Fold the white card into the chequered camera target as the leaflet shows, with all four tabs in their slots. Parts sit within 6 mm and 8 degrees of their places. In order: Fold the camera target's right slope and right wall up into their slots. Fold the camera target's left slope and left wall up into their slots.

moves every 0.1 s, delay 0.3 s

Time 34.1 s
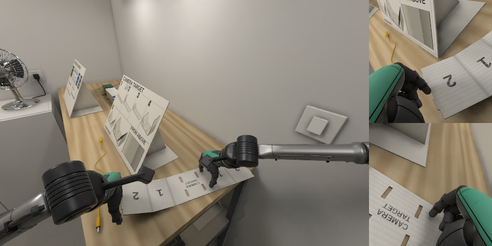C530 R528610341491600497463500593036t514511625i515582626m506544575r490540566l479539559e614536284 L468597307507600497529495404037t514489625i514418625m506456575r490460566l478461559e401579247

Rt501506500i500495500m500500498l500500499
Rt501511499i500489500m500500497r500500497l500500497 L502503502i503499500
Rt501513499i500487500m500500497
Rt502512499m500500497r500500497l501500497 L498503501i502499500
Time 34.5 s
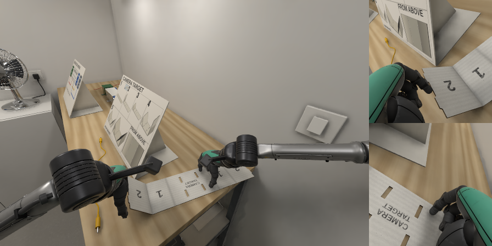C530 R528610341491599496463500593039t515511624i516586625m506544575r490540566l479539559e614535283 L470595307508600497528495404037t514489625i516417626m506456575r490460566l478461559e403579250

Rt501505500i501490500m500500497r500500497l501501498 L489503497e487495488
Rt501500500i501493500m500500497r500500497l500501498 L482509494
R503512497t500497501i500495500m500500497r500500497l500500498 L480520493i498500500
Rt500496501i500496500r500501499l500501499 L485530494
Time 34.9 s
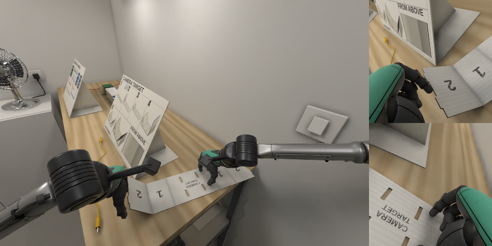C530 R528610341490599496463500593029t515519624i515582625m506544571r490540562l479539556e614535283 L469595307508600496527494404038t514489625i517417626m506456575r490460566l478461559e402578249

Rt500495501i500497500 L493534498i498501500
Ri500497500m500500501r499501502l500500502 L502528502
Rt500494500i500498500m500500503 L506517504i499500500
Rt500493500r500500502l500499502 L507503504
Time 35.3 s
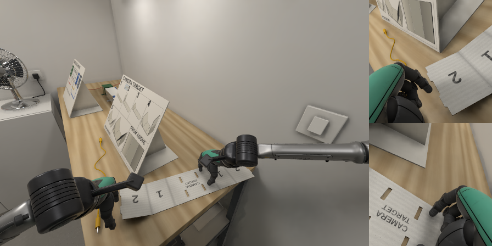C530 R528610341490599496463500593029t515519624i515583625m506544567r491540560l479541554e614535283 L463603304509600496527494404038t514489625i516417626m506456575r490460566l478461559e396578239

Rm500500503r500500502l500499502 L506492503
Rr500500502 L507485503
R502513497i500499500m500500502 L509482504
Rr500500501l501500501 L511481506501500498500i501500500
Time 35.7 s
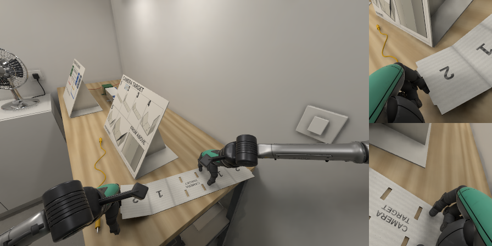C531 R528610341490599497463500593030t515518623i515583625m506544570r490541562l478540556e614535283 L465608305509600496527494404038t515489625i514417626m506456575r490460566l478461559e397580238

Rt500494501 L513482507501499495500
Rr500500501 L515484507503498490500
L516486508504498486500e502502500
L518490508505498484500
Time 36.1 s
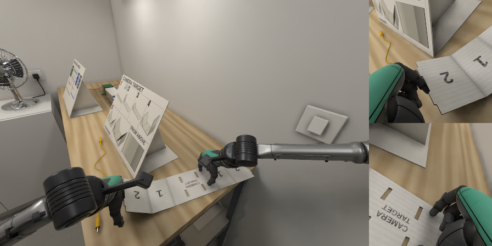C530 R528610341490599496463500593030t515518623i515583625m506544572r490541564l479539558e614535283 L468601306510599497527494404038t515489625i514417626m506456575r490460566l478461559e399580242

Rm500500501 L520493509505498484500
L521499510505498484500i502500500
Rl500500501 L521505510505497484500
L517513508504497486500
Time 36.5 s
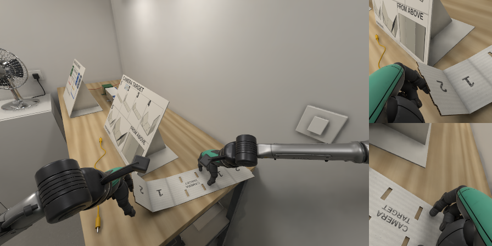C530 R528610341491599496463500593030t515518623i515583625m506544572r490541564l479539558e614535283 L475596309529596503530494405037t515489625i515417625m506456575r490460566l478461559e400581243

L511520505503499489500
L503525502502500494500
L495527499501500497500
L492525497i500499500
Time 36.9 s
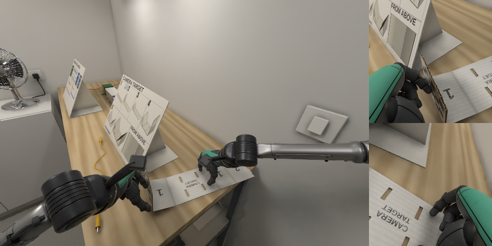C531 R528610341491599496463500593030t515518623i515583625m506544573r490541565l479539559e614535283 L483598312548587510532494405037t515489625i515418625m506456575r490460566l478461559e402586239

L492521498
L497514500
L503507503
L506499503
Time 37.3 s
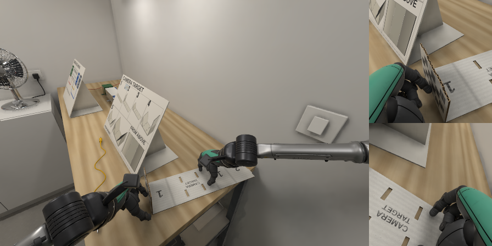C530 R528610341491599496463500593030t515518623i515583625m506544573r490541565l479539559e614535283 L481607311551585512532494405038t515489625i515417625m506456575r490460566l478461559e400589231

L505490503e502498509
L505484503500502502500e501495512
L507481504500505504500e502494517
L509481505501509506500i501501500
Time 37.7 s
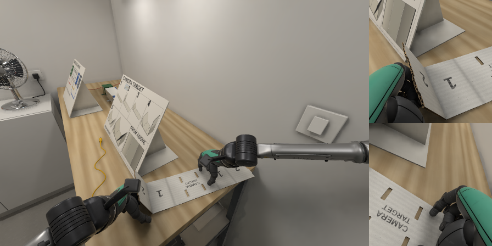C531 R528610341491599496463500593030t515518623i515583625m506544573r490541565l479539559e614535283 L482609312551585512532494406038t515489625i515417625m506456575r490460566l478461559e400589229

L510482506501513508500
L511485507502515510500
L512486507503516511500
L513488507503516511500
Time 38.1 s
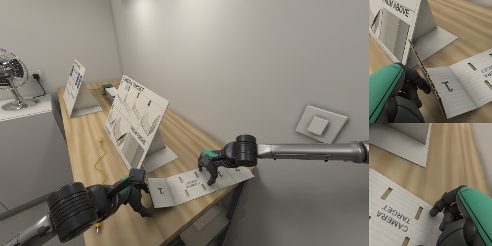C530 R528610341491600496463500593030t515518623i515583625m506544573r490541565l479539559e614535284 L483602313547588509525496403038t515489625i514417625m506456575r490460566l478461559e401587235

L514489508503516511500
L516491508504516511500i502499501
L517493509505516511500
L517495509505515511500t500501500i502498501
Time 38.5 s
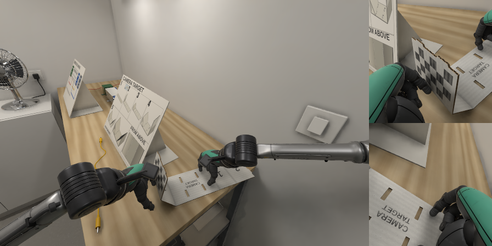C530 R528610341491599496463500593030t515518623i515583625m506544573r490541565l479539559e614535284 L487597315534594504505503400037t515489625i514418625m506456575r490460566l478461559e403584244

L517497510505515510500
L517499511506515510500i501498500
L517500511507515509500i501498500
L516498510508514509500
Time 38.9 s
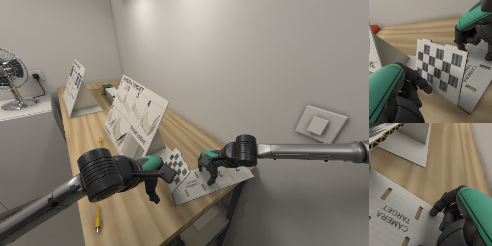C530 R528610341491599496463500593030t515518624i515583625m506544573r490541565l479539559e613535284 L493594318519598506481510402038t515490625i516417626m506456575r490460566l478461559e408580254

L514495510508514508500i500497500
L512492510509513508500
L511492509509513507500t500501500
L508494507507510505500e500491506
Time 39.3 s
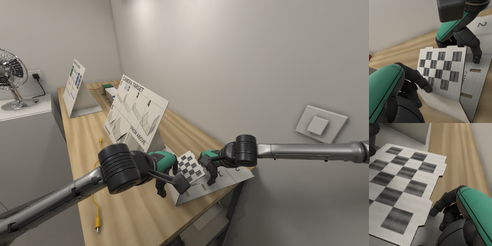C530 R528610341491599496463500593030t515518624i515583625m506544573r490541565l479539559e613535283 L498593321509599513462515409039t515490625i516416626m506456575r490460566l478461559e411578258

L504497504503506502500i499499499
hold
L500501502500500500500
L500501502
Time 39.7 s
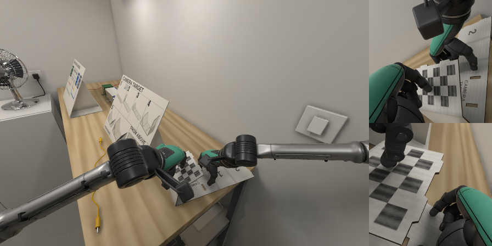C530 R528610341491599496463500593030t515518624i515583625m506544573r490541565l479539559e613535283 L502590324503597523447521418040t515491625i516415626m506456575r490460566l478461559e412575261

hold
hold
hold
L501501502
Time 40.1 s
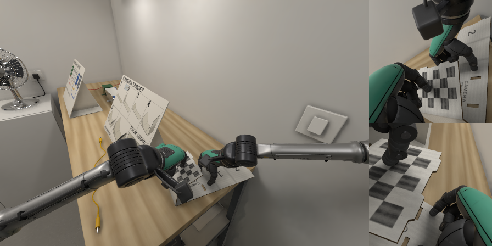C530 R528610341491599496463500593030t515518624i515583625m506544573r490541565l479539559e613535283 L502590325503597523447521418040t515491625i515415625m506456575r490460566l478461559e412574262

Li500500501
hold
L500501502
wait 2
L502502504504505502500t500502500i500498500
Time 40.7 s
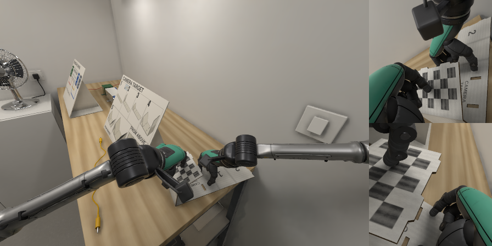C530 R528610341491599496463500593030t515518624i515583625m506544573r490541565l479539559e613535283 L502590325504597523447521418040t515491625i515415626m506456575r490460566l478461559e412574262

L503503506508510505500t500497500i500503500m500500499
L502506506509512505500t501492500i501508500m500500497r500500497l501499498
L500508505509512505500t501489499i501510499
L497511504508511504500t500503500i500497500m500500501r500500501l500500501
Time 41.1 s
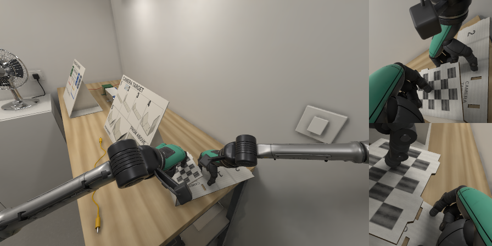C530 R528610341491599496463500593030t515518624i515583625m506544573r490541565l479539559e613535283 L502591326503596526443523421041t515492625i515415626m506456575r490460566l478461559e412574261

L497511503508510503500t500504500i500495500r500500502
L499510503504507503500
L502508503499504504500t500498500i500502500
L505508503496503506500t500496500i500505500l500500499
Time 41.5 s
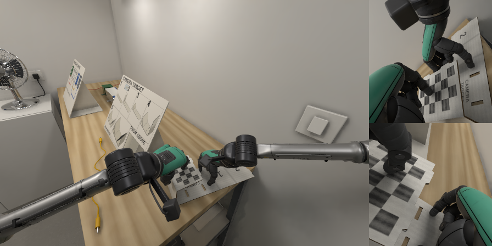C530 R528610341491599496463500593030t515518624i515583625m506544573r490541565l479539559e613535284 L502593327502593538430528435034t515486625i515419626m506456573r490460565l479461559e409574259

L506509503496503507500t500492499i501509499m500500497r500500497l501500497
L506510504496504508500t500489499i501511499
L505511504495505509500t500493499m500500497r500500497l501499497
L505511503494506509500t500491499i501510499m500500497r500500497l501500498
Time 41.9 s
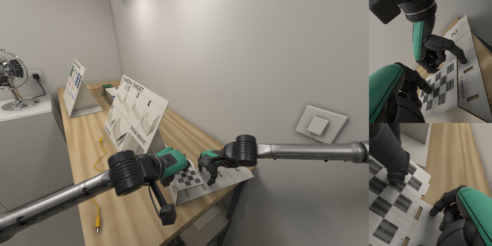C530 R528610341491599496463500593030t515518624i515583625m506544573r490541565l479539559e613535283 L503597328498593538424523440033t515485625i515419626m506456574r490460566l478461559e409573259

L505510503495506509500t501494499i501508499m500500497r500500497l500500498
L504508503496505509500t501496500m500500497r500500497l500500498
L503507502496504508500t501496500m500500497r500499498
L501506502497503505500i500506500l500499499
